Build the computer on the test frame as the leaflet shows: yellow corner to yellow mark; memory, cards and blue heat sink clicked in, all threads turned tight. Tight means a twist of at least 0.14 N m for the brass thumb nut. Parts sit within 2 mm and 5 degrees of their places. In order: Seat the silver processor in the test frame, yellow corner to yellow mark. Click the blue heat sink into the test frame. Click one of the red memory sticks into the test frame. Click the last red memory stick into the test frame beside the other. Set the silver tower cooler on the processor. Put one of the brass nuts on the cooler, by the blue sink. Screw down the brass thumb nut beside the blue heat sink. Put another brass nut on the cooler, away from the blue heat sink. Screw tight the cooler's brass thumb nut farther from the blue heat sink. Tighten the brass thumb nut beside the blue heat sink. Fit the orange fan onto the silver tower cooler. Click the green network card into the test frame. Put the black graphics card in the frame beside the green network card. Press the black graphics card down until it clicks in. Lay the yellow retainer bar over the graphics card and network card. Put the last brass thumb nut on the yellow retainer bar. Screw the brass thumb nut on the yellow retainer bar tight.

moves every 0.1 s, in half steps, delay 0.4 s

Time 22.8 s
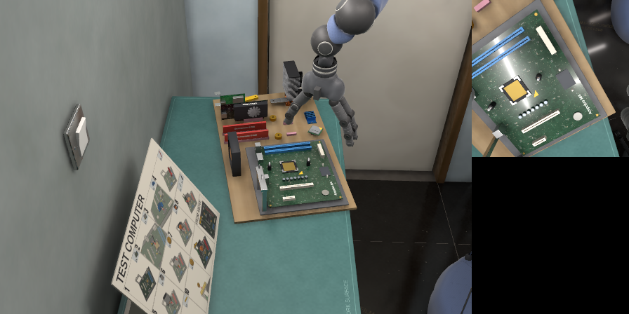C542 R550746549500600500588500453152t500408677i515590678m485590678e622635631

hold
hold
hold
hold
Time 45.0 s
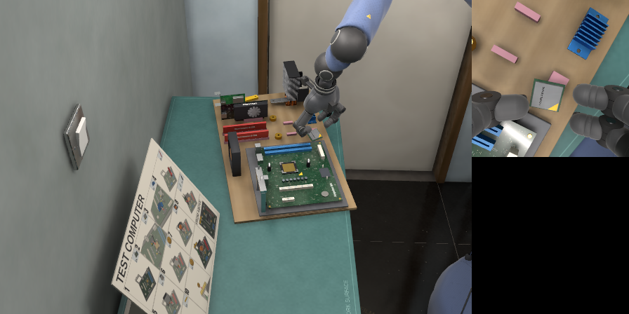C542 R553773585497597525587490549039t500468659i515530660m485530660e618645641

hold
hold
hold
R502516497499500502500e493508500
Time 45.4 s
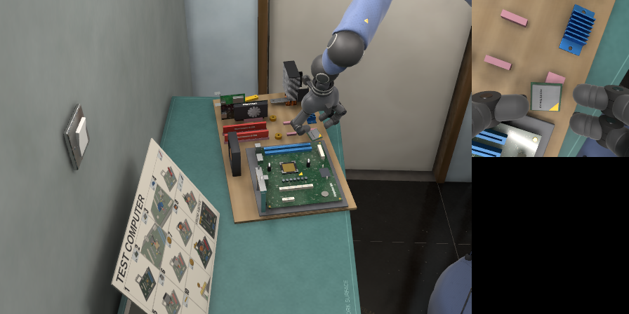C542 R553773585498596527590490542039t500468659i515530660m485530660e617644638

R502532497500500503500e487518501
R501534498500498503500e485522504
R501526498
R502512501
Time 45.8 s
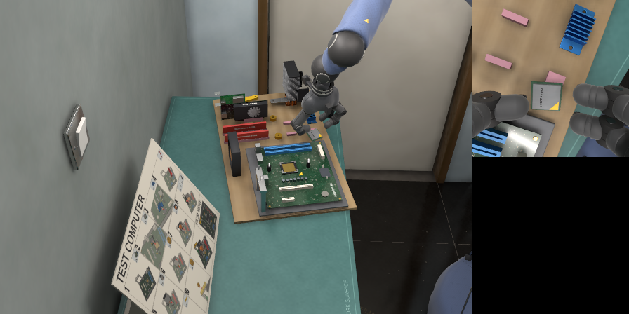C542 R553774584498596527590490542039t500468659i515530660m485530660e617644638

R503502500
hold
hold
Rt500504500i500495500m500496500
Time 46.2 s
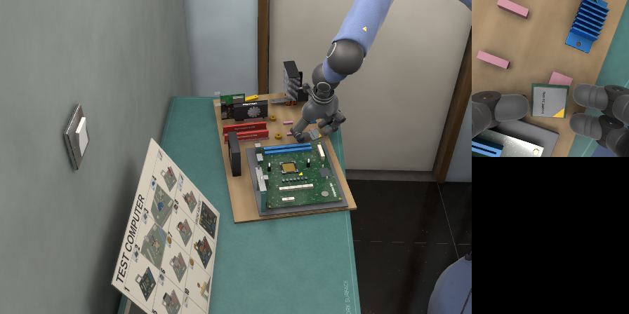C542 R553780585497596527590491543039t500468659i515530660m485530660e615647638

Rt500505500m500495500
R501498498i500495500m500495500
Rt500503500i500495500m500495500
Rt500499500i500498500m500495500
Rt500499499i500499499m500499500
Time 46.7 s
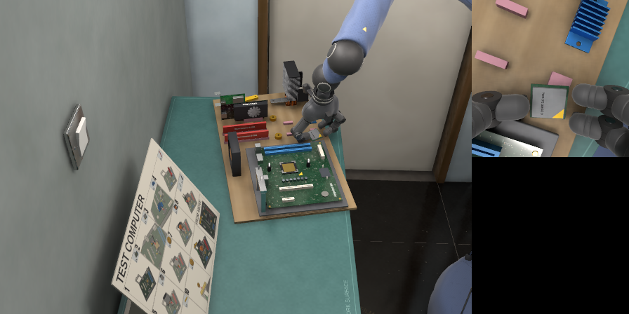C542 R553780585497596527590491543033t500471659i515527660m485527660e615647639

Rt500501498i500499499m500499499
Rt500503498i500498499m500499499
hold
Rt500504499i500496499m500497499
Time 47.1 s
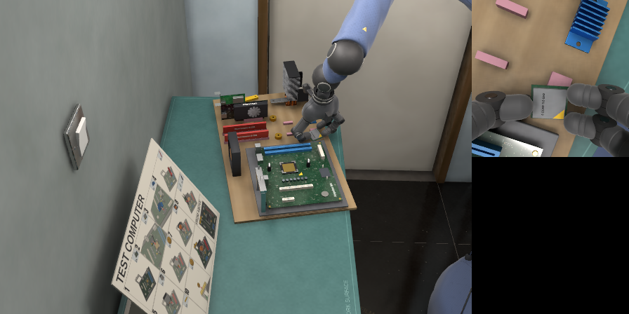C542 R553780585497596527590491543030t500472659i515524660m485524661e615647639

hold
hold
R500486503493502500500
R501478508486502499500
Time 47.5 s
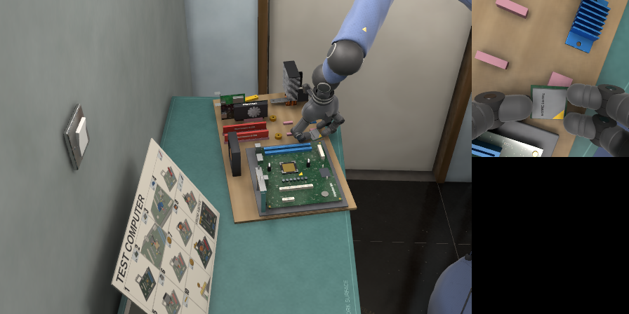C542 R552780585497596527590491543030t500472659i515524660m485524660e615648639

R502482521474502498500
R503494527465502497500
R501502526468502497500
R501504516477500498500
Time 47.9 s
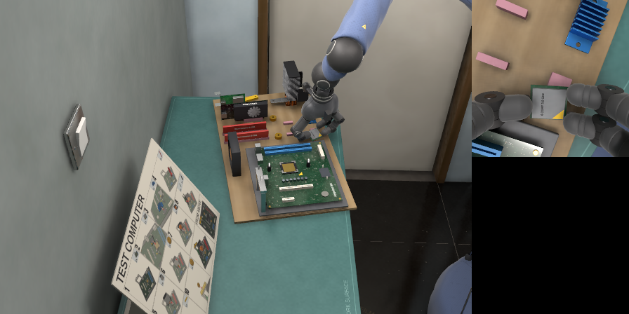C542 R552778586497597522590493543029t500472659i515524660m485524660e617648644

R500500503488500499500
hold
hold
hold
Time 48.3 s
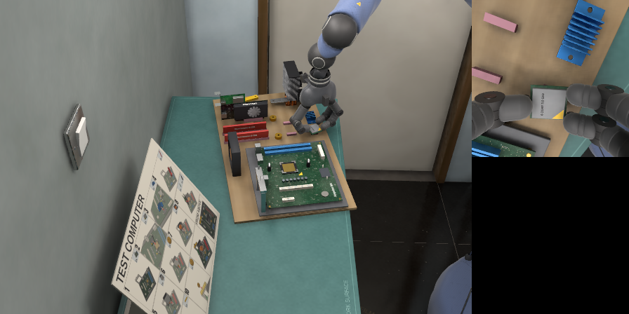C542 R552778590499600503591500542029t500472659i515524660m485524660e623653661

hold
hold
R501500498
R501502498
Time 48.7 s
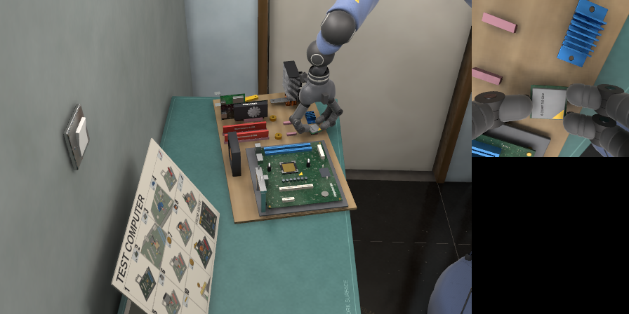C542 R552778590499600500591501542029t500472659i515524660m485524660e625655666

R504504498498500499500
R504504498
R501504498
R501496498
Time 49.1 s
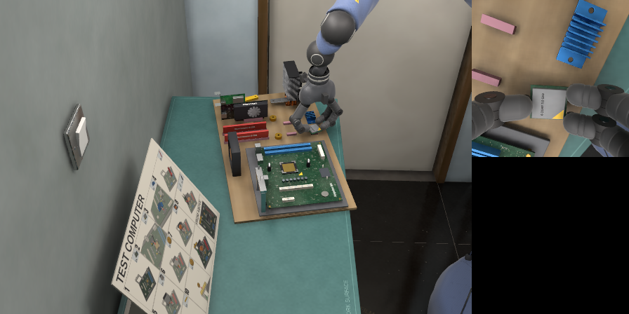C542 R552779590499600499591501542029t500472659i515524660m485524660e624656666

hold
hold
hold
hold
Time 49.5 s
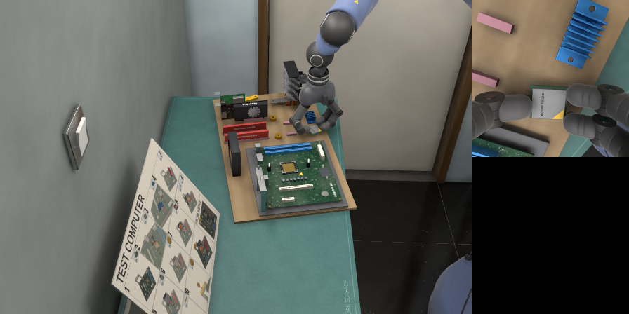C542 R553780590500600499591501542029t500472659i515524660m485524660e624657667

hold
Ri500497499
R501498498t500501500i500499500m500499500
Rt500499500i500501500m500501500
Rt500498500i500502500m500502500
Rt500496500i500504500m500504500
Ri500506500m500506500
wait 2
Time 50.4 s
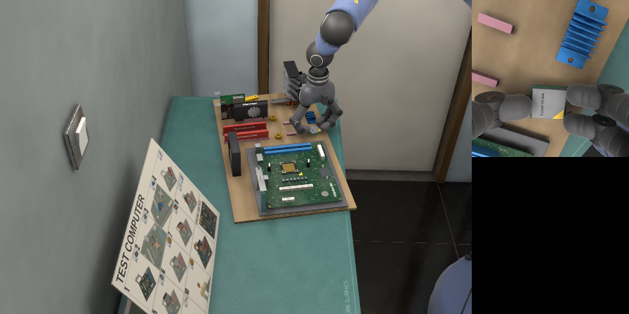C542 R553780590500600499591501542030t500472659i515524660m485524660e624657667

hold
hold
Rt500501500
hold
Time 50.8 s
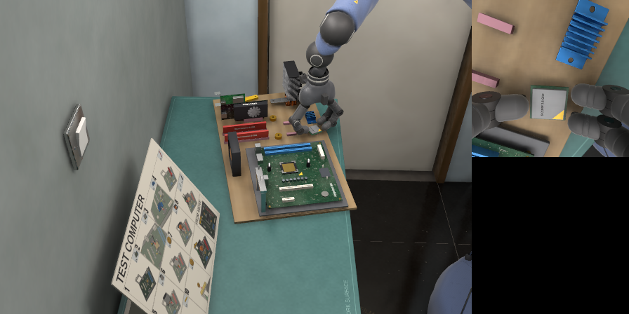C542 R553780590500600499591501542038t500468659i515529660m485529660e624657667

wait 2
R502480497502508501500
R502466497502522501500
R502472497500546500500
R501490498500568500500
R500500497501578498500e489518505
R501498496501580498500
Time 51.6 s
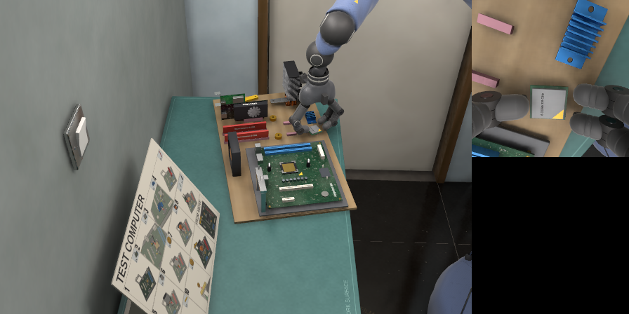C542 R552777590499600499592501538039t500469659i515530660m485530660e625655667

R502494494501580498500
R502496497500580500500e493520507
R501498498500580500500
R501498498501578498500
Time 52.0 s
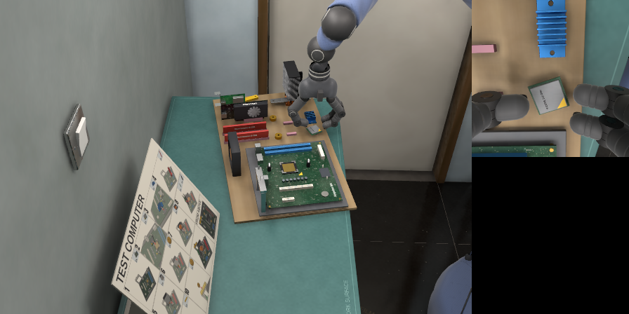C542 R553776590499600499600501497039t500469659i515530660m485530660e624658668

R501498498501570498500
R502498497500558500500e494514505
R502498497500542500500
R502496497500528500500e502492494
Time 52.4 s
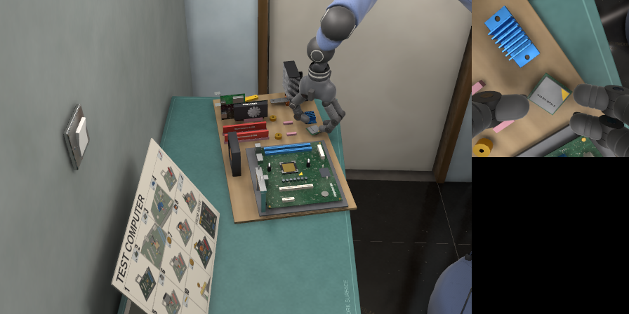C542 R553775590500600499577500436039t500469659i515530660m485530660e623662670

hold
hold
R501498498500500500500
hold
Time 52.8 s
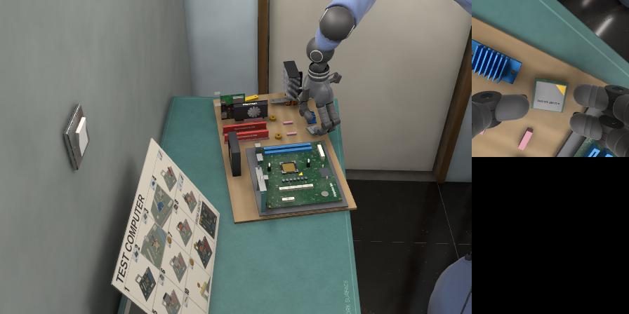C542 R553775590500600499546499411039t500469659i515530660m485530660e622663670

R501498498
R501508498502500501500
R500518500
R500520500
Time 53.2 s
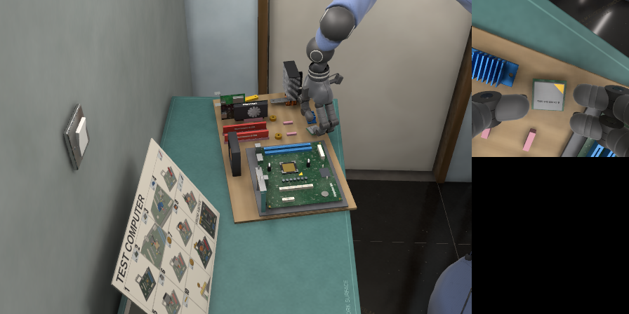C542 R552775590500600499543499410039t500469659i515530660m485530660e623662670

R500514500
R501506498
hold
hold
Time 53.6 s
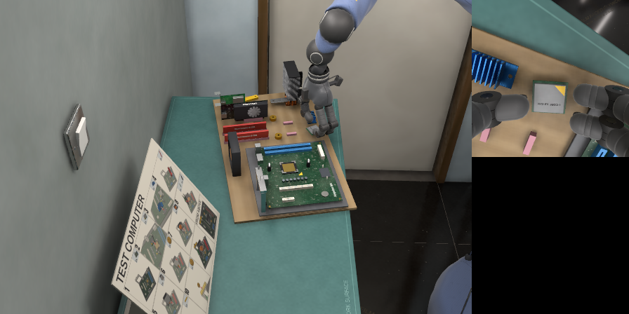C542 R552778590500600500543500410039t500469659i515530660m485530660e622663669

hold
hold
Rt500505500i500495500m500495500
hold
Ri500495500m500495500
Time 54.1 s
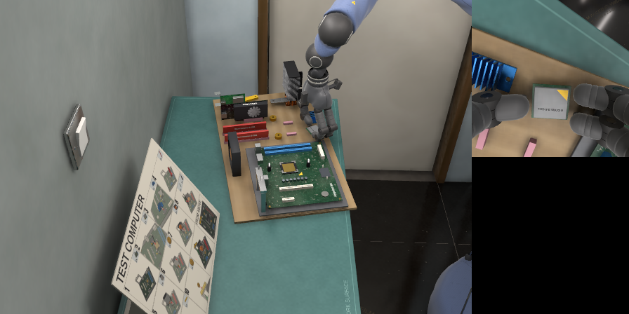C542 R552780590500600500543500410039t500469659i515530660m485530660e621665670

Rt500503500i500495500m500495500
Rt500499499i500499500m500499500
Rt500501498i500498499m500498499
hold
Rt500503499i500497499m500497499
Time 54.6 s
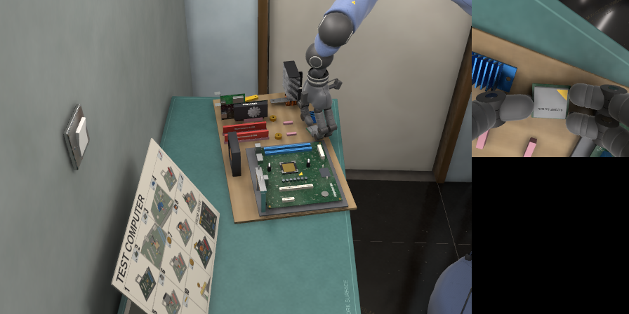C542 R552780590500600500543500410031t500473659i515526660m485526660e621665670

hold
hold
R497482488500504500500
R492466474500506500500t500504498
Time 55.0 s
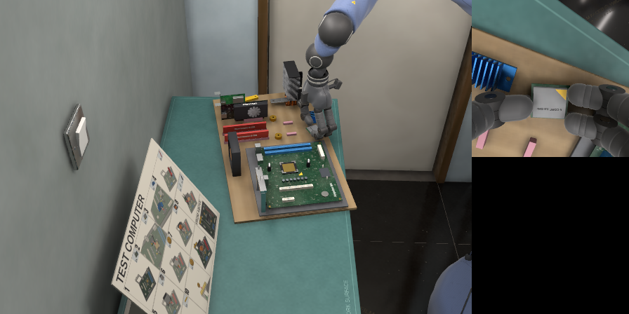C542 R552780590500600500543500410030t500472658i515525660m485525660e621665670

R479464448500510500500i500497499m500497499e478482455
R467470427502514501500
R460476412502516501500
R460482412500518500500e463484414
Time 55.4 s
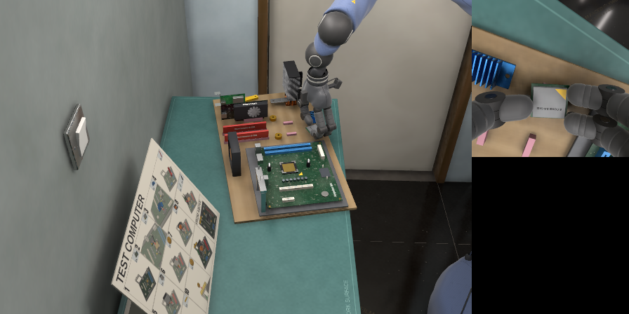C542 R551777588500600500541500409030t500472659i515524660m485524660e621663668

R462484413500518500500e471472407
R462480413499518502500e470482412
R462484413499516502500e467500419
R462492419499516502500
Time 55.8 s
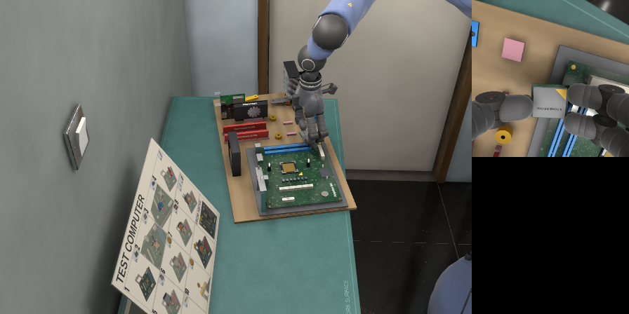C542 R544772573500600500532500405030t500472659i515524660m485524660e614661656

R469506431499514502500
R476516448499510502500
R488524469500506500500
R497520488
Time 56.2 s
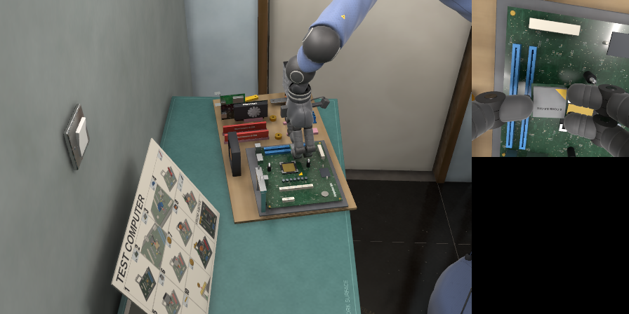C542 R534770553500600500518500402030t500472659i515524660m485524660e606657633

R502512497
hold
R502498497499500502500
hold
